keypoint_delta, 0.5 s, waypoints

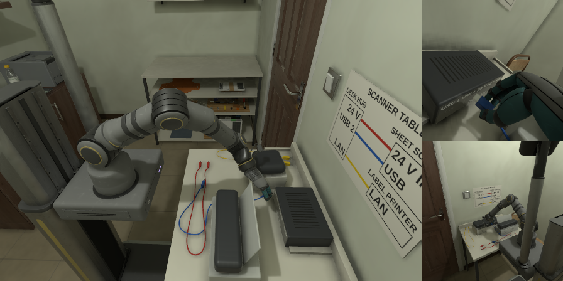R 183 637 534, 34 94 -2, 29 -12 -95, 12, tips 12 27 104, 20 52 105, 5 51 105. Base. Camera 1494, -1 59 81, 100 2 0

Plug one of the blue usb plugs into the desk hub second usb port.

R497522489513495485502498506t502519493i499491497m499491497 B500500500
